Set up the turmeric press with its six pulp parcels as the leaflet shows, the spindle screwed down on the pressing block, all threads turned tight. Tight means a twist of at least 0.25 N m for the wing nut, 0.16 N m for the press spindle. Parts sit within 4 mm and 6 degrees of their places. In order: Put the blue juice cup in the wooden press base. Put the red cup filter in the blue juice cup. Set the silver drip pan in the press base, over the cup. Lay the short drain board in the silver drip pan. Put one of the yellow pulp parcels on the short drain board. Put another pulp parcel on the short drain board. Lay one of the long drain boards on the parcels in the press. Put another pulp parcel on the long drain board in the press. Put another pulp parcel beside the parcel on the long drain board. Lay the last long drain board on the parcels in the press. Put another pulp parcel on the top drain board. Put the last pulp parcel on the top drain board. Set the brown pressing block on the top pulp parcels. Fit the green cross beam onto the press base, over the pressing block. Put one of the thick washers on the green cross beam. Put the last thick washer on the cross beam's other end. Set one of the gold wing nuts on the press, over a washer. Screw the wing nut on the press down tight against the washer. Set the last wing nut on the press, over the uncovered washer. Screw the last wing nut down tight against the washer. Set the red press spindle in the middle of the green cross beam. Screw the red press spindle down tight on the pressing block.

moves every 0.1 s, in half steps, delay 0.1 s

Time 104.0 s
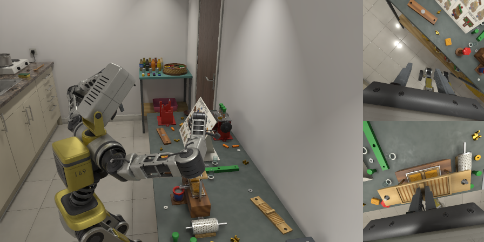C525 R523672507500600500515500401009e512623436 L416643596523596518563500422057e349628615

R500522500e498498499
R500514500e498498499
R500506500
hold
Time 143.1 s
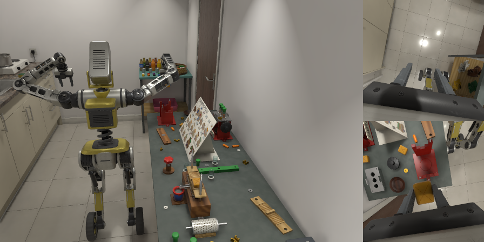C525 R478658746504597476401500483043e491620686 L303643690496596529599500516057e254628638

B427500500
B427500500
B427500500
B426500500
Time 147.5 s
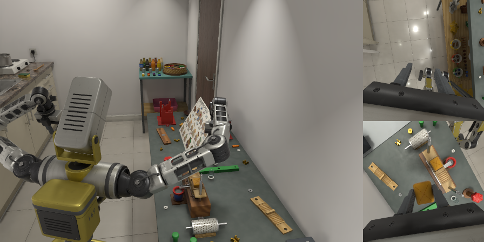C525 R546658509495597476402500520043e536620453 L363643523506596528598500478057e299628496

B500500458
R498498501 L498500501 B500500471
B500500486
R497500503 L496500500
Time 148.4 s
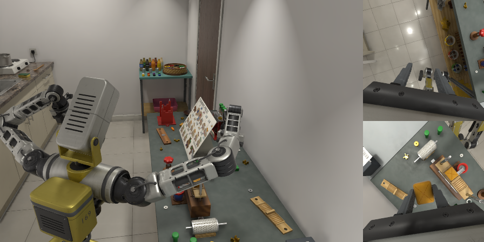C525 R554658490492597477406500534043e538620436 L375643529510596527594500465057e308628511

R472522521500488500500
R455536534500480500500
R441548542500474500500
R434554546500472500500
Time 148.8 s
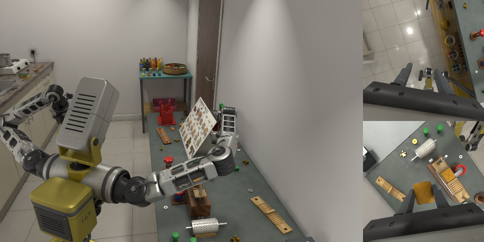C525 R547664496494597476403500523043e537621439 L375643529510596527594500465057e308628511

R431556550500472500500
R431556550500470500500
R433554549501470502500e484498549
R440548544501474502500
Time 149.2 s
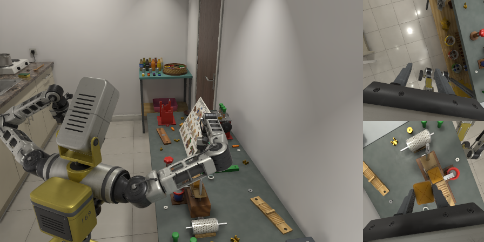C525 R533675505500597475400500503043e536622447 L375643529510596527594500465057e308628511

R450540536500480500500
R465528526502486499500
R479518517503490501500
hold
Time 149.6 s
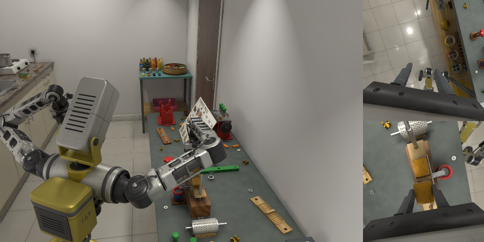C525 R522684513504597475401500487043e533623456 L375643529510596527594500465057e308628511

R498502501
hold
hold
hold
R501510497
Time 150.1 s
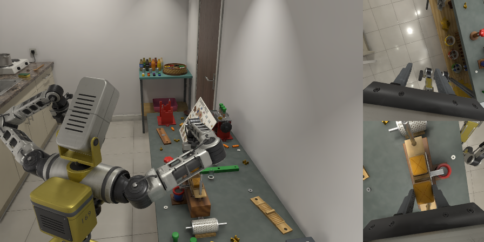C525 R521686514503597476401500485043e532623457 L375643529510596527594500465057e308628511

R502522495499502498500
R502526495
R502522499500502500500
R500520500
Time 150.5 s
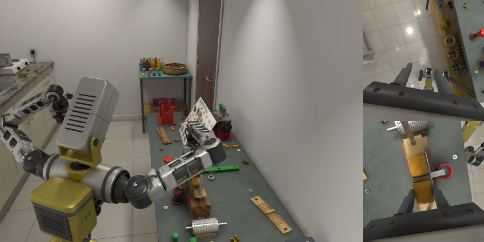C525 R521690514504597476401500485043e533624457 L375643529510596527594500465057e308628511

R500518500
R500516500
R500512500
R500506500
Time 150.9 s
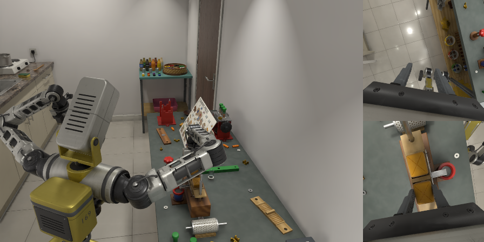C525 R521694514504597476401500486043e533626457 L375643529510596527594500465057e308628511

R500502500
hold
hold
R500500500500500500514
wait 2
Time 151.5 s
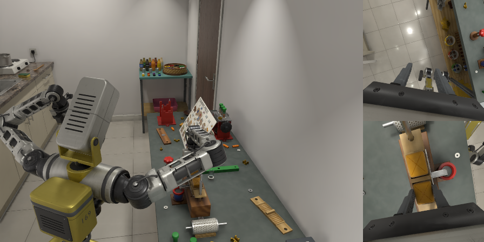C525 R521694513503597476401500486049e533627458 L375643529510596527594500465057e308628511

hold
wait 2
R500480500
R500458500500502500500
R506442498503510501500
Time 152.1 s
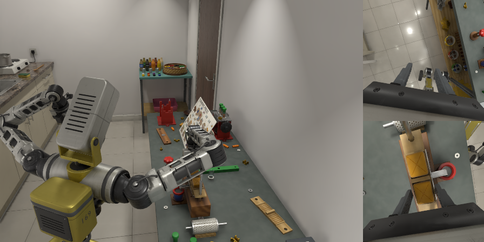C525 R521691514504597476401500486057e533625457 L375643529510596527594500465057e308628511

R517440494507520502497
R537462486511526500500
R556490479511530500497e519502448
R570510471511530500500e520510445
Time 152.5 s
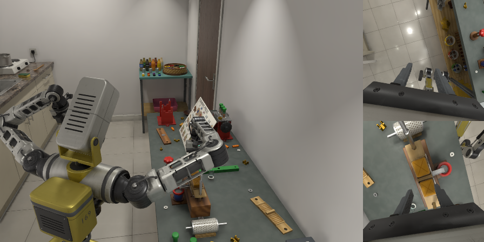C525 R527682511500598481400500502052e536623448 L375643529511596527594500465057e308628511

R576514469512530498497
R580516470512532498500
R583520466512532498497
R585522466511532496500
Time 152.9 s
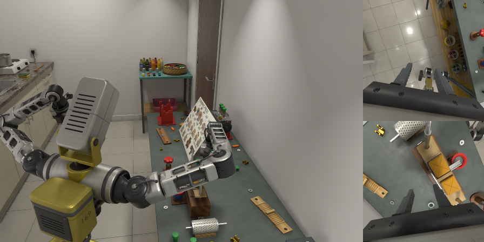C525 R542684505497599490403499523049e539627439 L375643529511596527594500465057e308629511

R584518468511532494497
R586518467511534494500
R585520466512534493497
R585520466512532491500
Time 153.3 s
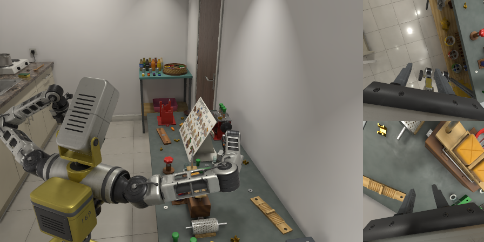C525 R564689497499600500413499550040e542634427 L375643529511596527594500465057e308629511

R587518465510532492497
R588516467510532492500
R588518467509532490497
R587518465507532491500
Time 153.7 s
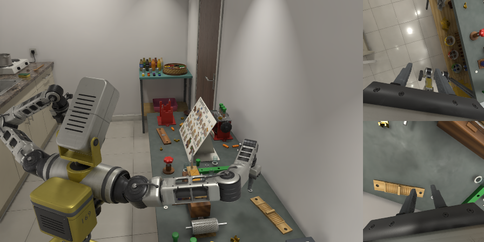C525 R583693489506599508428499570034e542638423 L375643529511596527594500465057e308629511

R585518466507534491500
R583520466508534488500
R578524468506532487500
R557534476505526490500
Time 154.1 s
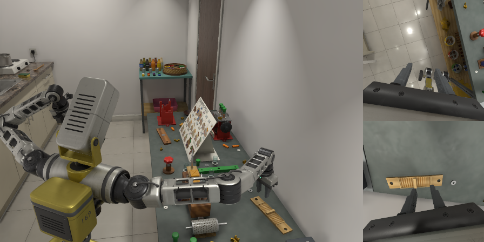C525 R602698481516598511449499586034e543640425 L375643529511596527594500465057e308629511

R534542487503520492500
R517538494502512495500
R504528499
R500516500
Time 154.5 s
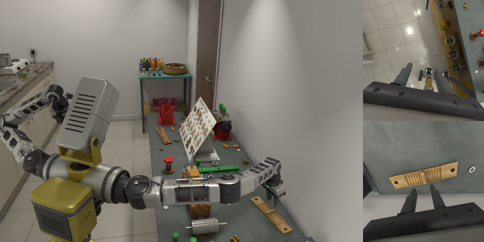C525 R609705479522597510460499592034e543642426 L375643529510596527594500465057e308629511

hold
hold
hold
hold
R499518503
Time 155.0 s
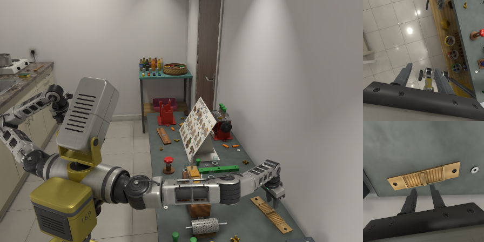C525 R609707479522597510460500592034e543642426 L375643529510596527594500465057e308629511

R498538505
R500550504
R500552504
R499542503
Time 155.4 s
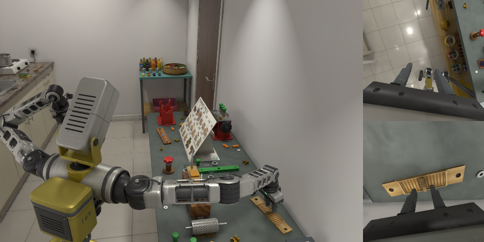C525 R609716479522597510460500592034e543644428 L375643529510596527594500465057e308629511

R498526501
R500512500
hold
hold
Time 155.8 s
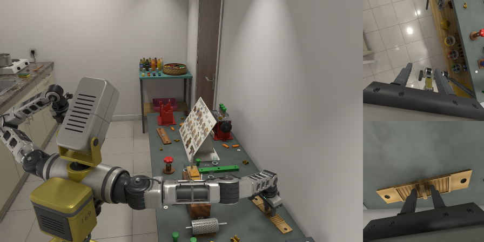C525 R609721480522597510460500592034e543647430 L375643529510596527594500465057e308629511

R500500500500500500495
hold
R500500500500500500495
hold
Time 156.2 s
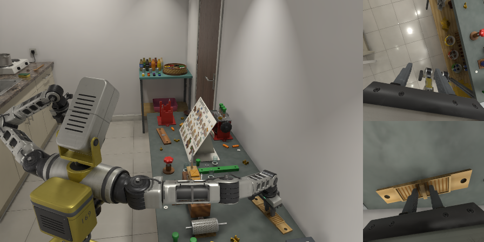C525 R609721480522597510460500592024e543647430 L375643529510596527594500465057e308629511

R500500500500500500495
hold
R500500500500500500495
hold
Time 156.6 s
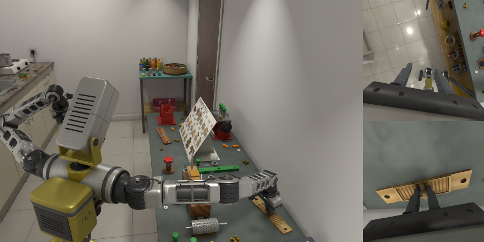C525 R609721480522597510460500592014e543647430 L375643529510596527594500465057e308629511

R500500500500500500496
hold
R500500500500500500497
hold
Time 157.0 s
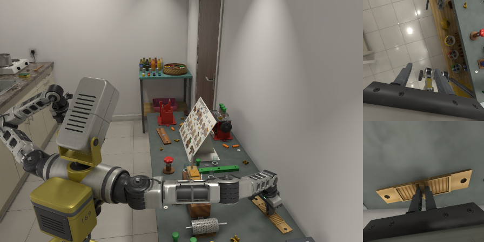C525 R609721480522597510460500592010e543647430 L375643529510596527594500465057e308629511

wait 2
R500480500
R500456500
R500430500500502500500
R498412501500506500500
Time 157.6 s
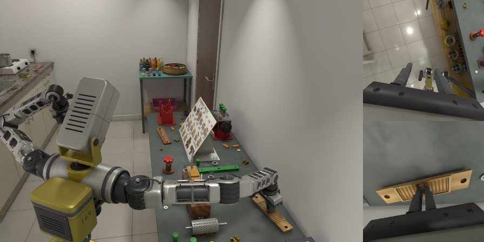C525 R608714480522597510460500592009e543644427 L375643529510596527594500465057e308629511

R493402503500506500500
R484402502500506500500
R460414509500506500500
R438428517500508500500
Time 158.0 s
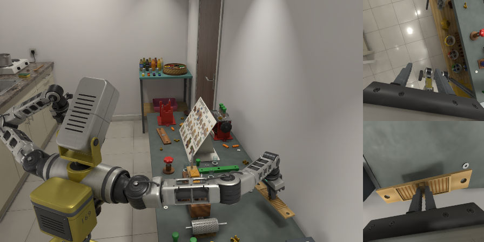C525 R607695480523597510464499593009e543640424 L375643529510596527594500465057e308629511

R423442523500508500500
R413456524498506501500
R409466526498506501500
R407470526500506500500
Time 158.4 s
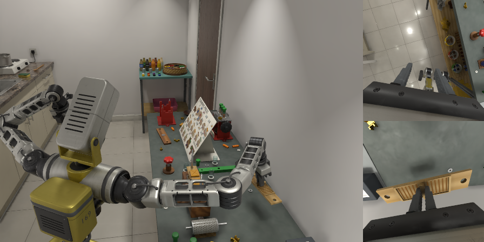C525 R588681485524597508469500595009e542639417 L375643529510596527594500465057e308629511

R406470527501506502500e498486501
R403470526499506503500
R403468526499506503500
R406470527501506502500
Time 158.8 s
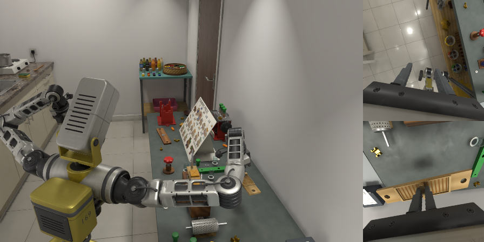C525 R567674491525597507474500597009e542636418 L375643529510596527594500465057e308629511

R406470527501506502500
R406470527499506503500
R406470527498504501500
R406470527500504500500e491460540
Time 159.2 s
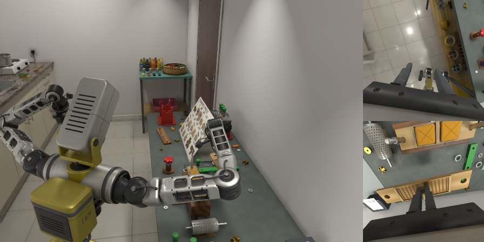C525 R547667497525597506479500598009e541630425 L375643529510596527594500465057e308629511

R407470525501506502500e488456543
R409468524501506502500e484456547
R419472522499506503500
R431476520
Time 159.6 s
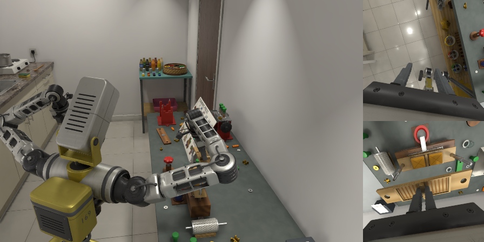C525 R526660502525597505483500599009e538620435 L375644529510596527594500465057e308629511

R452484514500502500500
R471492509500502500500
R486496503
hold
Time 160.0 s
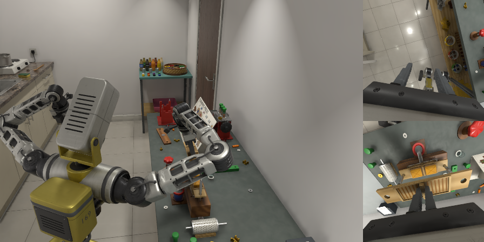C525 R517657505525597504485500599009e535617440 L375643529510596527594500465057e308629511

hold
hold
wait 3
R514510503
R526522505
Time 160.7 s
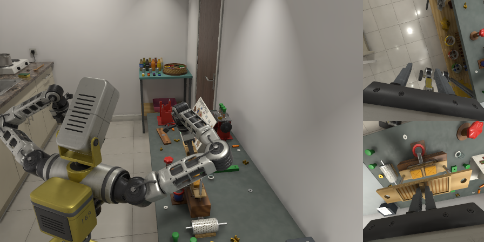C525 R517657505524597504485500599009e536618439 L375643529510596527594500465057e308629511

R528528506
R522528507
R512526504502500499500
R504522500
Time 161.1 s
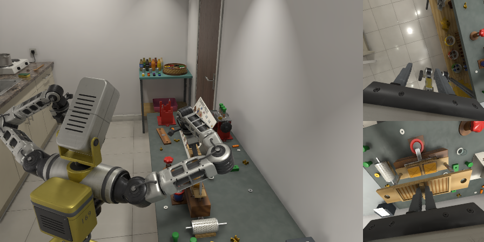C525 R522663506524597504485500599009e537621439 L375643529510596527594500465057e308629511

R500516500
R500514500
hold
R500502500
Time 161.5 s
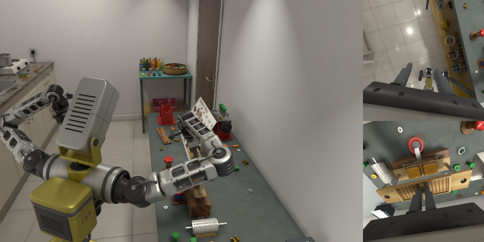C525 R522667506525597504485499599009e538622438 L375643529510596527594500465057e308629511

hold
hold
R500512500
R500526500
R500532500
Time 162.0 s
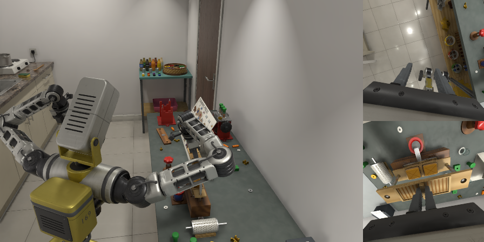C525 R522669506525597504485499599009e538623438 L375643529510596527594500465057e308629511

R500530500
R500522500
R500514500
R500508500
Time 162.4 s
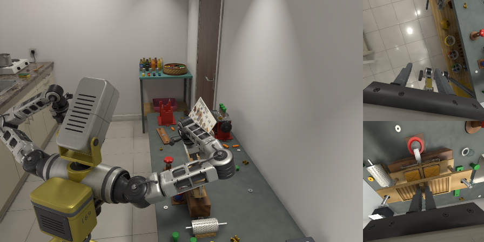C525 R523675506525597504485499599009e539625438 L375643529510596527594500465057e308629511

hold
hold
hold
R500512500e500498500
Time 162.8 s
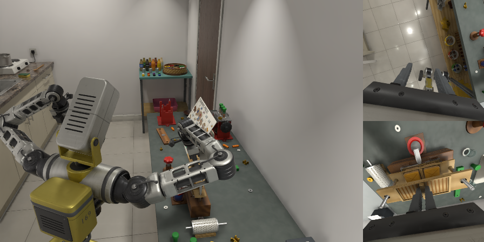C525 R523675506525597504485499599009e539625438 L375643529510596527594500465057e308629511

R500528500e502502499
R500536500
R500540500
R500536500
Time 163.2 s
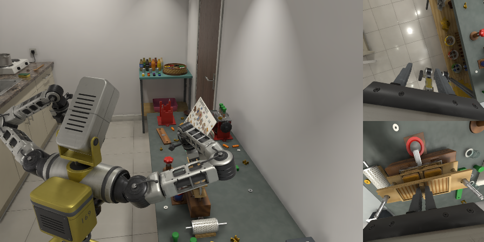C525 R523683506525597504485499599009e540627439 L375643529510596527594500465057e308628511

R500530500
R500522500
R500516500
R499508498
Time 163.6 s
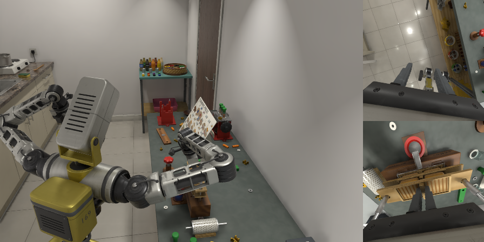C525 R523688506525597504485499599009e540629439 L375643529510596527594500465057e308628511

hold
hold
hold
R500500500501500502515
hold
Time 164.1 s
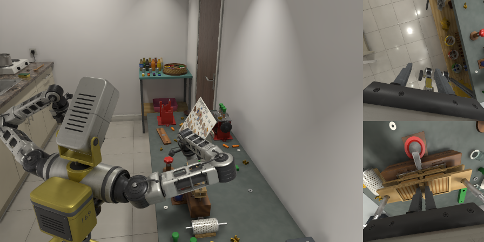C525 R522688506525597504485499599009e540629439 L375643529510596527594500465057e308628511

hold
hold
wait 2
R503484501
R508470499499498498540
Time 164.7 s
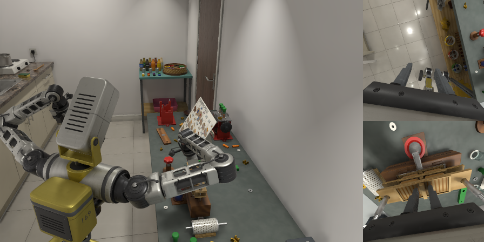C525 R522688506524597505485499599024e540629438 L375643529510596527594500465057e308628511

R526466495499498498540
R548466492501496497540
R570462488502494495512
R584456485502494493500e502500461
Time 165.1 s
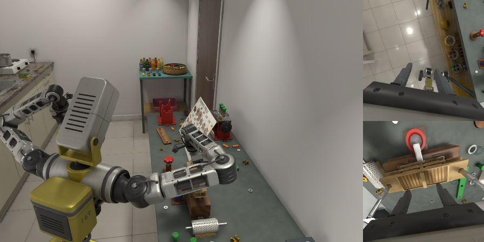C525 R530680505526597506482499598066e541629433 L375643529510596527594500465057e308628511

R592452484501494491500
R594450484501494491500
R594452484500494494500
R592452484502494493500
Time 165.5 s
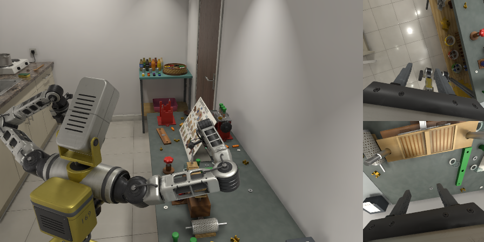C525 R548671502530595508478499598066e541630427 L375643529510596527594500465057e308629511

R582458486502494493500
R569464489502494493500
R549474494
R530484495500498496500
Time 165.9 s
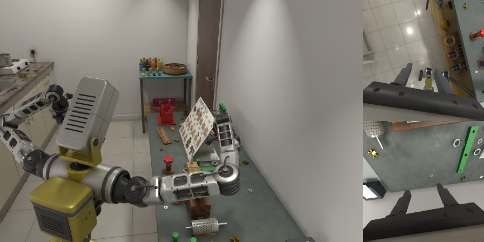C525 R566661499534594510474499596066e541630424 L375643529511596527594500465057e308629511

R514492497
hold
hold
hold
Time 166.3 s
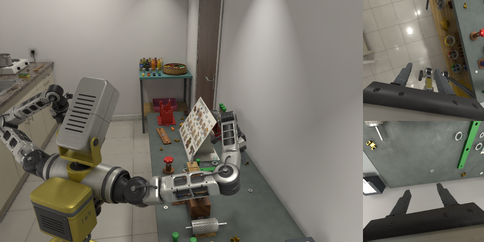C525 R571659498535593511473499596066e541630424 L375643529510596527594500465057e308629511

hold
B500500501
B500500508
B500500520
R499500503 B500500535
L498500501 B500500548
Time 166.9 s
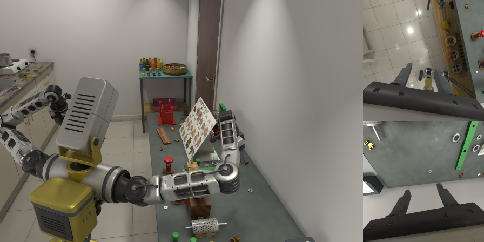C525 R568659505535593512469499595066e541630432 L372643527509596528595500469057e304629505

R499500503 L497500499 B500500558
R499500502 L498500499 B500500565
B500500570
B500500571
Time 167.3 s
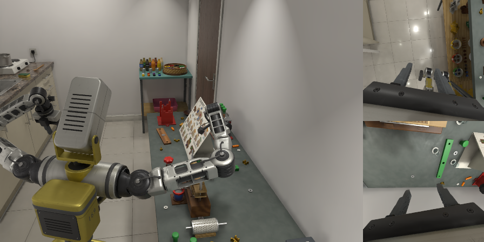C525 R555659529532593517454499589066e540630451 L357643519505596529599500484057e295629489

B500500569
B500500564
B500500556
B500500545
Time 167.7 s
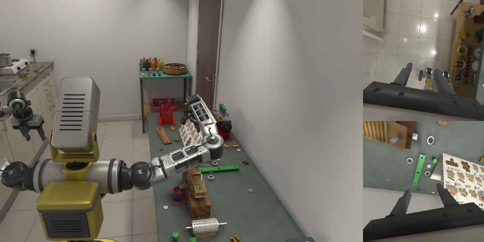C525 R531659557528593524436500577066e534630478 L340643506499596529600500505057e286629462

B500500533
R502500498 B500500519
L502500502
R504500499 B503500500
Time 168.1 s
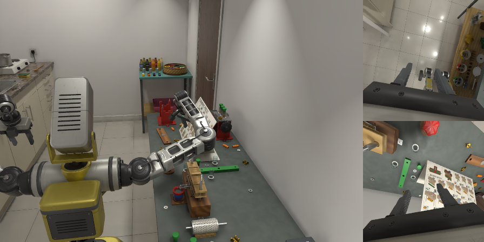C525 R517659569525593527428500570066e529630490 L333643497495596529599500516057e284629449

B507500499
B511500500
B515500500
B520500500
